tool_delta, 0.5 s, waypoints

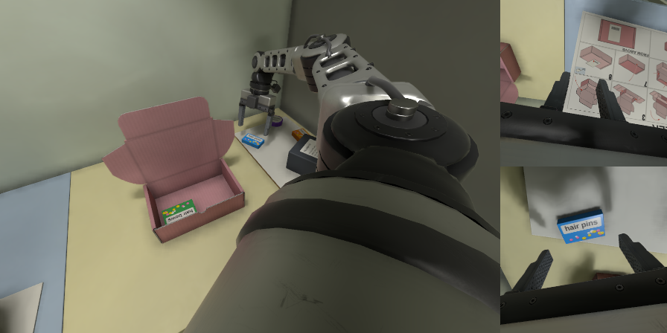R 11 426 619, -15 96 -23, 83 0 -56, 98. L -399 241 -38, -15 94 31, -91 0 -43, 40. Base. Head -60 45. Camera 503, 0 71 70, 100 0 0

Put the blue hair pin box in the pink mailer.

R513500548 L500500500 B500500500
